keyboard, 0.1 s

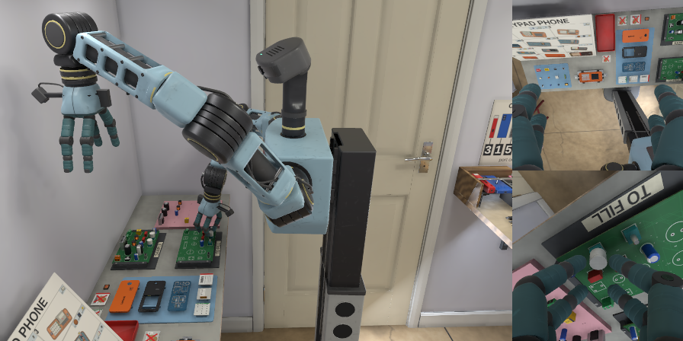R -182 773 1217, -19 98 9, -48 -1 -88, 22, tips 18 -19 131, 19 19 131, -19 19 131, -19 -19 131. L -318 279 718, 0 100 0, 5 0 100, 112, tips 19 66 131, 19 -66 131, -19 -66 131, -19 66 131. Base. Camera 813, 0 41 91, 100 0 0

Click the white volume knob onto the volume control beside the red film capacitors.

R> r2 x1
